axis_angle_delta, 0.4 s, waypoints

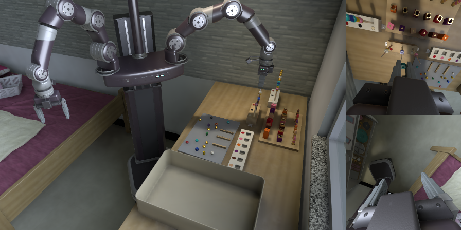R 309 -445 301, 0 0 -100, 0 -100 0, 94. L 236 629 236, 0 -1 -100, 77 -64 1, 16. Base. Camera 1321 -139 951, -79 18 -59, 26 97 -4

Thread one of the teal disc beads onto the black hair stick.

right position: 0.0 -0.1 0.0
left position: -0.1 0.5 0.0; rotation: 0.98 -0.13 0.13 0.4; gripper: 0.0
base: 0.0 0.0 0.0
